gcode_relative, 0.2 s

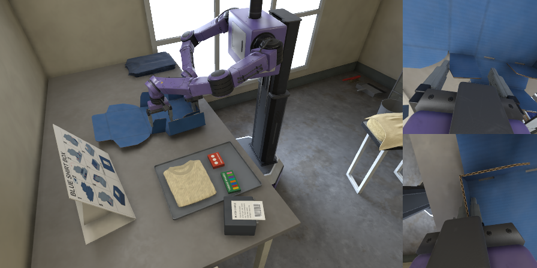R 384 59 29, -5 34 -94, 99 16 1, 7. L 588 157 87, 1 0 -100, -99 -17 -1, 94. Base. Camera 593 1207 894, -15 -73 -66, -97 24 -5

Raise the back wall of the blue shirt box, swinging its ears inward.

T1 G91 G1 X0.0 Y0.0 Z0.0 A0.0 B0.0 C0.0 S0.0
T2 G91 G1 X-19.0 Y-3.2 Z9.4
